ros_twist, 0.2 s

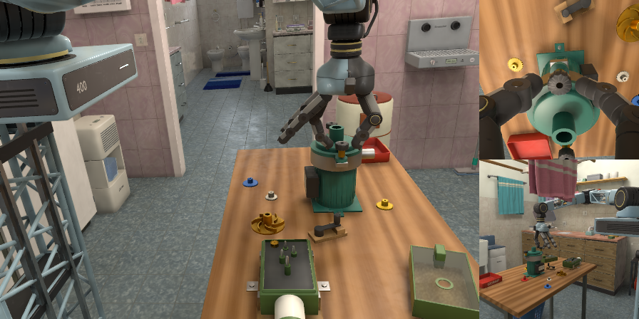R 641 110 196, 0 0 -100, -99 15 0, 37, tips 0 -31 176, 30 125 157, 0 29 178, -30 125 157. Base. Camera 486 -658 488, -8 92 -39, 100 6 -7

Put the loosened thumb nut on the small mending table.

twist: {linear: {x: 0.001, y: -0.001, z: -0.005}, angular: {x: 0.00, y: 0.00, z: -1.50}}
gripper: {position: 0.036}
thumb: {thumb_x: 0.000, thumb_y: 0.000, thumb_z: 0.000}
index: {index_x: 0.000, index_y: 0.000, index_z: 0.000}
middle: {middle_x: 0.000, middle_y: 0.000, middle_z: 0.000}
ring: {ring_x: 0.000, ring_y: 0.000, ring_z: 0.000}
cmd_vel: {linear: {x: 0.000, y: 0.000}, angular: {z: 0.00}}
